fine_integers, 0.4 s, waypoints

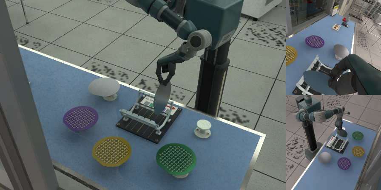R 444 102 233, 24 8 -97, 25 -97 -1, 0, tips 15 40 124, 23 51 125, 6 51 125, -10 43 56, -22 41 51. Base. Camera 1197 742 981, -54 -55 -64, -71 70 0
44431,10239,23290,-30448,-3897,-3946,0,1485,3985,12390,2306,5137,12542,593,5110,12493,-991,4320,5558,-2153,4132,5122,0,0,0

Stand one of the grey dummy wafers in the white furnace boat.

44701,9953,22554,-30950,-3928,-4053,0,1622,5593,11784,2127,4350,12231,573,4423,12163,-1006,4353,5530,-2111,4129,5126,3,-9,-1
